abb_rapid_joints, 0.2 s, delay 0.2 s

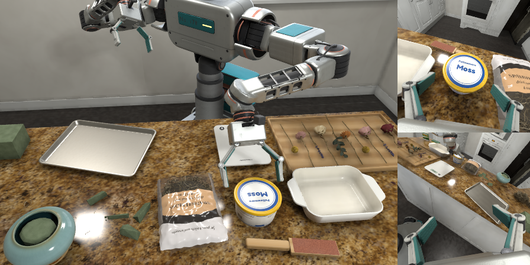R joints 82 44 -47 138 -124 90 -27, 442 -60 221, 40 68 -62, 89 -13 43, 144. L joints 114 74 -115 106 -163 92 61, 623 635 65, 50 56 -66, 75 -66 -1, 144. Torso joints 250. Camera 1165 903 711, -59 -52 -62, -65 76 -1
T_ROB_R: MoveAbsJ [82.0,44.4,-46.9,138.4,-124.3,89.8,-27.3], vmax, fine, tool0;
T_ROB_R: g_MoveTo 143.9;
T_ROB_L: MoveAbsJ [114.1,74.0,-115.1,106.1,-163.1,92.2,60.6], vmax, fine, tool0;
T_ROB_L: g_MoveTo 144.0;
Set_torso [249.7];

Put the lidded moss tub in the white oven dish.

T_ROB_R: MoveAbsJ [82.0,44.5,-46.9,138.5,-124.2,89.8,-27.3], vmax, fine, tool0;
T_ROB_L: MoveAbsJ [107.5,71.6,-114.4,97.3,-161.1,81.8,64.6], vmax, fine, tool0;
